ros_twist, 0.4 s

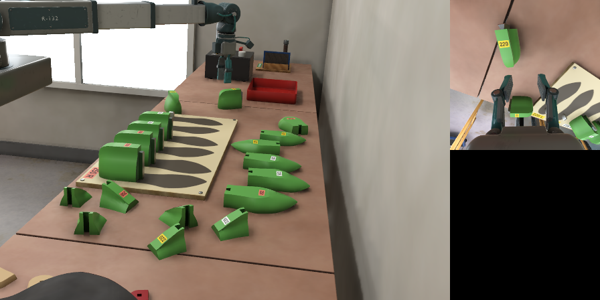R 671 493 124, 0 -1 -100, 53 -85 1, 48. Camera 907 -1310 493, -11 94 -33, 99 14 5

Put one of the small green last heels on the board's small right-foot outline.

twist: {linear: {x: 0.033, y: 0.093, z: -0.049}, angular: {x: 0.01, y: -0.01, z: 0.09}}
gripper: {position: 0.048}
